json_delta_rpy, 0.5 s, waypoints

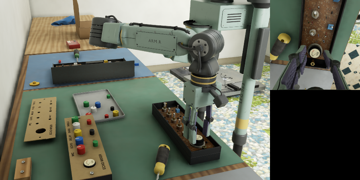R 390 307 68, 0 0 -100, -99 -14 0, 43. Base. Camera 754 891 487, -27 -88 -40, -95 30 -1

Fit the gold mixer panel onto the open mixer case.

{"arm": {"position": {"x": 57.2, "y": -44.8, "z": 35.4}, "rotation": {"roll": -0.2, "pitch": 0.0, "yaw": -26.0}, "grip": 0.47}, "base": {"forward": -0.5, "left": 0.0, "turn_left": 0.0}}
